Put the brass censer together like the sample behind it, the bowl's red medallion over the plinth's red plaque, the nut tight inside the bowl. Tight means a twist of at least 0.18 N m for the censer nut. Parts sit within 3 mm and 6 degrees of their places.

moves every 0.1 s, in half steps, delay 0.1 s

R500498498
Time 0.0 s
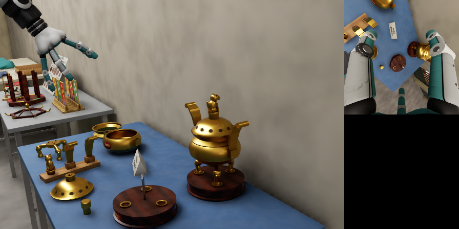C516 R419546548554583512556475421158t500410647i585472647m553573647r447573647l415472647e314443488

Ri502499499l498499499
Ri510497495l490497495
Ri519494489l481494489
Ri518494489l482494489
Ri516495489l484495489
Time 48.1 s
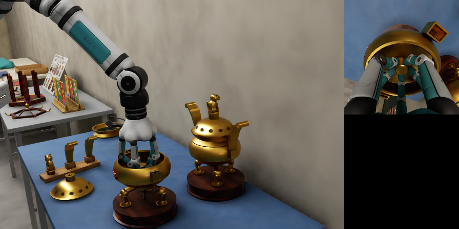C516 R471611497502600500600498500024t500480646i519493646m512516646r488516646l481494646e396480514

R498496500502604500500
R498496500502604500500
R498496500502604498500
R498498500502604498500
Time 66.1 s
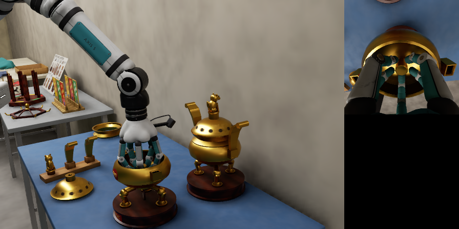C516 R471611497502600500461501408036t500474646i525492646m515521646r484521646l475492646e396480514

R498498500498394500500
R498498500498396500500
R498498500498396500500
R498498498498396500500
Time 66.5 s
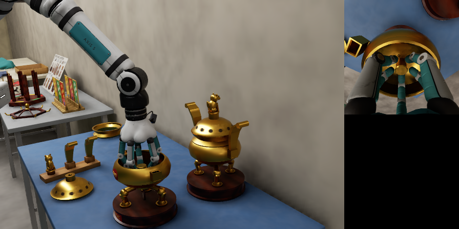C516 R471612497502600500540499408037t500473647i526492647m516522646r484522646l474492647e396480514

R498498498498396500500
R498498500498394500500
R498498500498394500500
R498498500498396500500
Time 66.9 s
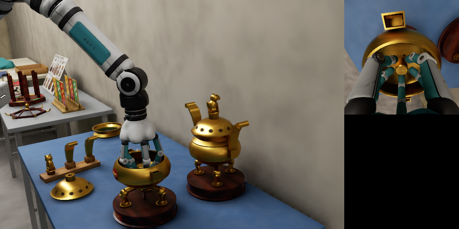C516 R471611497502600500590498455037t500473647i526492647m516522646r484522646l474492647e396480514

R498498498498396500500
R498498500498394500500
R498498500498396500500
R498498500498396500500
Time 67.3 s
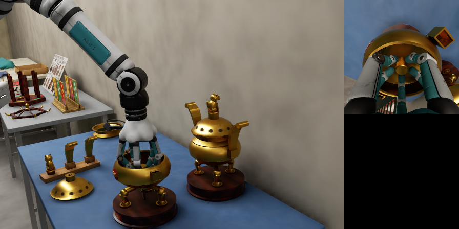C516 R471611497502600500594498533037t500473647i526492647m516522646r484522646l474492647e396480514

R498498500498394500500
R498498500498394500500
R498498498498396500500
R498498498498396498500
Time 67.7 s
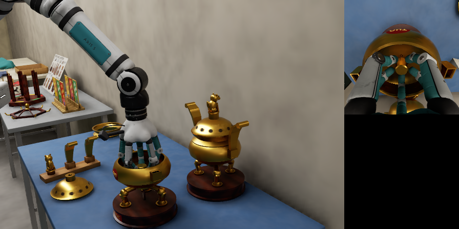C516 R471611497502600500542499591037t500473647i526492647m516522646r484522646l474492647e396480514

R498498500498396498500
R498498500498396500500
R498498500498394500500
R498498500498394500500
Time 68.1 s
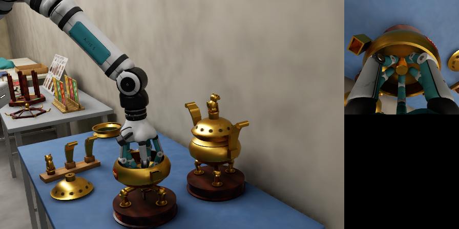C516 R471611497502600500464501593037t500473647i526492647m516522646r484522646l474492647e396480514

R498498500498420500500
R498498500500462500500
hold
R498498498
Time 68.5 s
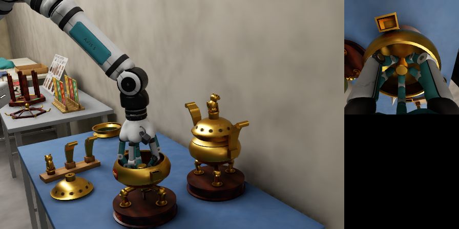C516 R471611497502600500419501559037t500473647i526492647m516522646r484522646l474492647e396480514

hold
Rt500504500i496501500m498497500r502498500l504501500
R498498500500504500500t500505500i494502500m497496500r504495500l505501500
R498498500500510500500t500505500m497496500r502497500l505501500
R498498500500518500500t500505500i494502499m497496500r502496500l505502500
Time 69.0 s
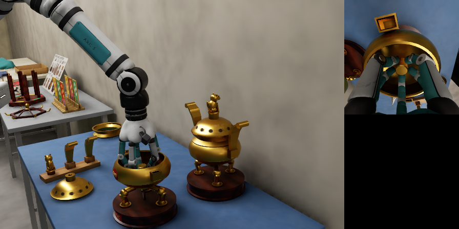C516 R471611497501600500421501561030t500477647i522493647m514519647r487519646l478493647e396480514

R498498500500542500500t500503500i498501499m497496500r503496500l505502500
R498498500502576500500t500500499i499500499m500499499l501500499
R498500500502596500500t500506497i492503496m496494496r503495497l507502496
R498500498502602500500t500511494i485505492m491489492r506490493l513504492
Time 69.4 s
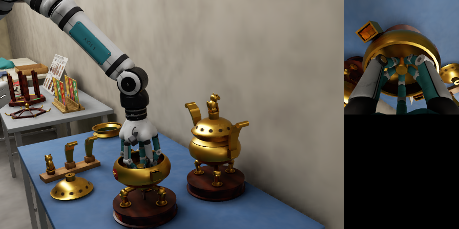C516 R471611497502600500453500588027t500478647i521493647m513517647r488517647l480494647e396480514

R498498498502604500500t500515493i480507489m488485490r510486490l519505490
R498498500502604500500l518505490
R498498500502604500500r510486490
R498496500502604500500
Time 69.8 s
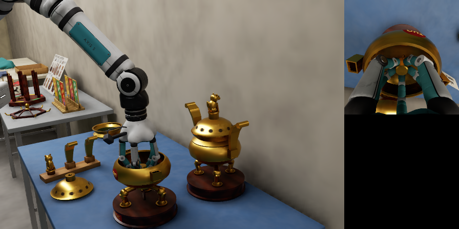C516 R471612497502600500539499592024t500480646i519494646m512517646r488517646l481494646e396480514

R498496500502604500500i482506490r510485490
R500498500502604500500
R500498500502604500500
R500496500502604500500
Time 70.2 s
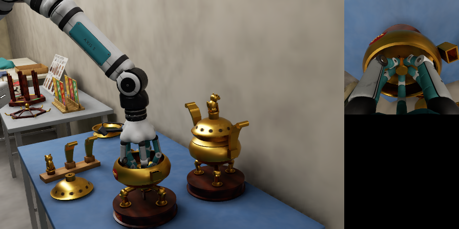C516 R471612497502600500589499546024t500480646i519494646m512517646r488517646l481494646e396480514

R500498500502604500500
R500498500502604498500
R500498500502604498500
R500498500502604500500
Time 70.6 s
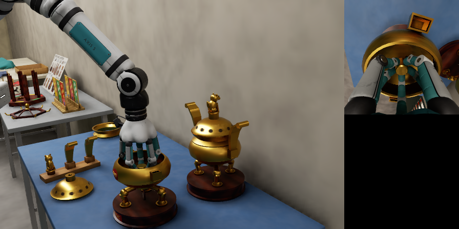C516 R471612497502600500595498469024t500480646i519494646m512517646r488517646l481494646e396481514

R500498498502604500500
R498498498502604498500
R498498498502604498500
R500498498502604498500
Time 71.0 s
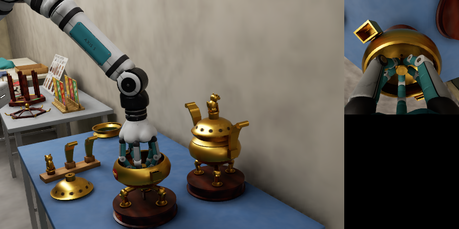C516 R471612497502600500545499411024t500480646i519494646m512517646r488517646l481494646e396481514

R500498500502604500500t500509496i487505494m492490494r506490494l512501495
R498498500502604500500t500510495i485506492m491489493r507488493l514502493
R498498498502602498500t500512494i484506491m489487491r508486491l516502492
R498498498502598498500t500511495i485506492m490489493r507488493l514502493
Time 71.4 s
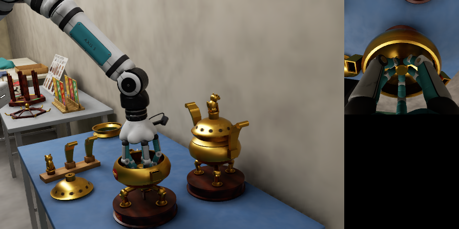C516 R471612497501600500469501405025t500480647i519493647m512516646r488517646l481494646e396481514

R498498498502592500500t500510495i486506492m491490493
R500498498502588500500t500512494i485508491m489489492r507487492l515501492
R498498500500584500500t500513493i484512490m486489491r505484491l518498491
R498498500500580500500i485514490m484490491r504481491l520496491
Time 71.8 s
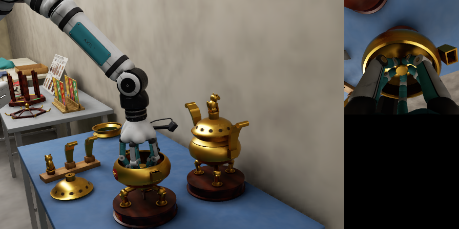C516 R471612497502600500412502453024t500480647i517490646m515513646r493519645l480498646e396481514

R498498500502574500500t500513493m482492491r502480491l521493491
R498496500502568500500i487516491r500479491l521492491
R498496500500552500500i488518490m480494491l522490490
R496498500500526500500i489519491r498477490
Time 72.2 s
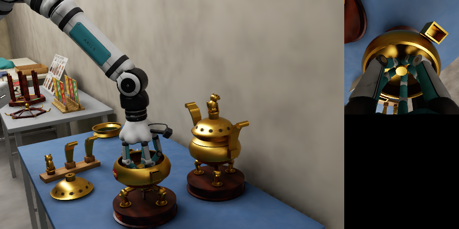C516 R472612497502600500400502495024t500481646i515489646m516512645r494520645l480495647e396481514

Ri490518491m479496491l521499488
Rt501512494i490511493m481496492l515512490
Rt501512493i490504494m483496492r499476489l511518491
R496498504t500506497i495501497m493496496r502488495l507507496
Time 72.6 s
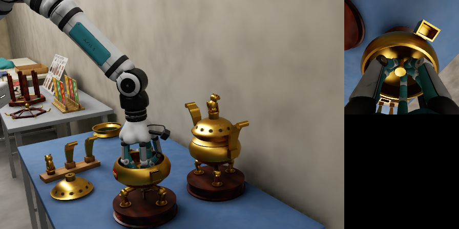C516 R472612496502600500400502502023t500482646i516500645m511514645r492521646l486484645e396481513

R498498500t500500499i500499500m501498500r501500500l501499500
Rt500499500m502499500r499500500l500499500
R498498500i501500500r499500500
R498490500t500499500l499500500
R498476500i501500499m500500499r498500499l499500499
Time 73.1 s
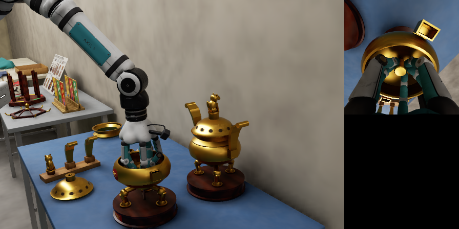C516 R471612496502600500400502502027t500479646i518499645m514514646r492523646l485482646e396480513

R494458504500498498500t500495499i505498499m503504499r496503499l495500499
R491442513500496494500t500491500i511494501m505510500r491505500l489503501
R486436533499494492500t500489501i513492502m506512501r489507501l485505502
R480442557499488492500t500489501i513493502m506512502r490507501l485504502
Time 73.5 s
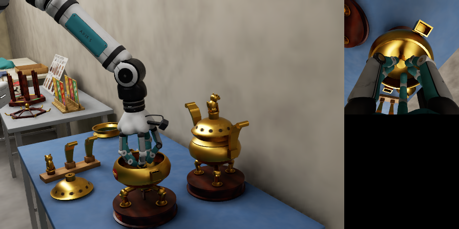C516 R471604498504600500400504501035t500475646i522497645m516517645r488525645l481483645e392475515

R473454580497482492500t500489500i511494501m506511501r491508501l486502501
R470466592497480490500t500489500i511495500m506510500r492509500l487499500
R467478598499478486500t500488500i511495500m507510500r492509500l488498500
R465488599499474484500t500489500i512496500m507510500r493509500l488497500
